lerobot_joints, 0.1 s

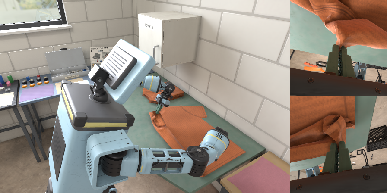R joints 100 26 -92 52 -81 105 28, 529 -263 60, -52 0 -85, -1 -100 1, 4. L joints 112 22 -107 54 -65 101 31, 543 221 118, -48 0 -88, 0 -100 0, 4. Torso joints 442. Base. Camera -73 -733 950, 41 75 -52, 88 -48 -1
{"right_j1.pos": 99.8, "right_j2.pos": 25.8, "right_j3.pos": -91.9, "right_j4.pos": 51.9, "right_j5.pos": -80.6, "right_j6.pos": 105.3, "right_j7.pos": 27.5, "right_grip.pos": 3, "left_j1.pos": 112.4, "left_j2.pos": 22.1, "left_j3.pos": -106.9, "left_j4.pos": 54.4, "left_j5.pos": -65.4, "left_j6.pos": 101.2, "left_j7.pos": 30.7, "left_grip.pos": 3, "t1.pos": 442.3, "forward.pos": 0.0, "left.pos": 0.0, "turn_left.pos": 0.0}

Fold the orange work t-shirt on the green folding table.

{"right_j1.pos": 99.7, "right_j2.pos": 24.6, "right_j3.pos": -92.1, "right_j4.pos": 49.0, "right_j5.pos": -81.2, "right_j6.pos": 105.0, "right_j7.pos": 25.7, "right_grip.pos": 1, "left_j1.pos": 111.3, "left_j2.pos": 20.3, "left_j3.pos": -107.0, "left_j4.pos": 50.2, "left_j5.pos": -66.2, "left_j6.pos": 100.8, "left_j7.pos": 28.3, "left_grip.pos": 0, "t1.pos": 442.3, "forward.pos": 0.0, "left.pos": 0.1, "turn_left.pos": 0.0}
